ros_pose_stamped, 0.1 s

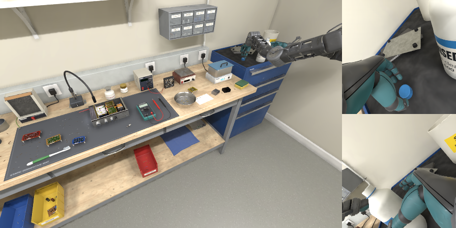R 564 -147 836, 35 92 -17, 94 -35 0, 96, tips 15 -12 123, 21 106 124, 4 106 125, -13 106 122. L 684 -1 754, 0 1 -100, -80 60 0, 47, tips 15 -17 124, 24 -79 125, 6 -79 125, -10 -40 65. Base. Camera -143 1365 1346, 62 -42 -66, -56 -83 -1
right_pose: {position: {x: 0.5644, y: -0.1471, z: 0.8361}, orientation: {x: -0.631, y: -0.434, z: -0.528, w: 0.366}}
right_gripper: {position: 0.0960}
right_thumb: {thumb_x: 0.0152, thumb_y: -0.0118, thumb_z: 0.1231}
right_index: {index_x: 0.0209, index_y: 0.1059, index_z: 0.1240}
right_middle: {middle_x: 0.0038, middle_y: 0.1057, middle_z: 0.1254}
right_ring: {ring_x: -0.0127, ring_y: 0.1061, ring_z: 0.1220}
left_pose: {position: {x: 0.6844, y: -0.0010, z: 0.7537}, orientation: {x: -0.445, y: 0.896, z: 0.005, w: 0.005}}
left_gripper: {position: 0.0473}
left_thumb: {thumb_x: 0.0152, thumb_y: -0.0168, thumb_z: 0.1240}
left_index: {index_x: 0.0236, index_y: -0.0787, index_z: 0.1251}
left_middle: {middle_x: 0.0061, middle_y: -0.0795, middle_z: 0.1246}
left_ring: {ring_x: -0.0098, ring_y: -0.0401, ring_z: 0.0649}
base: {forward: 0.0000, left: 0.0000, turn_left: 0.000}

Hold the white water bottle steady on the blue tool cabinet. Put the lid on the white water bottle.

right_pose: {position: {x: 0.5778, y: -0.1088, z: 0.8316}, orientation: {x: -0.632, y: -0.434, z: -0.528, w: 0.366}}
right_gripper: {position: 0.0922}
right_thumb: {thumb_x: 0.0152, thumb_y: -0.0064, thumb_z: 0.1246}
right_index: {index_x: 0.0209, index_y: 0.0981, index_z: 0.1258}
right_middle: {middle_x: 0.0038, middle_y: 0.1010, middle_z: 0.1254}
right_ring: {ring_x: -0.0127, ring_y: 0.1018, ring_z: 0.1219}
left_pose: {position: {x: 0.6836, y: -0.0018, z: 0.7390}, orientation: {x: -0.445, y: 0.896, z: 0.005, w: 0.005}}
left_gripper: {position: 0.0417}
left_thumb: {thumb_x: 0.0152, thumb_y: -0.0190, thumb_z: 0.1243}
left_index: {index_x: 0.0236, index_y: -0.0771, index_z: 0.1251}
left_middle: {middle_x: 0.0061, middle_y: -0.0779, middle_z: 0.1250}
left_ring: {ring_x: -0.0102, ring_y: -0.0405, ring_z: 0.0646}
